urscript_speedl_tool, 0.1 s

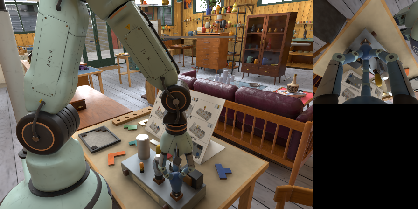R 39 415 454, -1 100 0, -83 -1 56, 22, tips 0 -17 146, 17 10 147, -17 11 147. Base. Camera 565, -2 38 92, 100 5 0

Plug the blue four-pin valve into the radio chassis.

speedl(in_tool([0.001, 0.002, -0.096, 0.00, 0.00, 0.00]), a=5)
rq_move(246)
set_thumb([0.000, 0.000, 0.000])
set_index([0.000, 0.000, 0.000])
set_middle([0.000, 0.000, 0.000])
set_base([0.000, 0.000, 0.00])
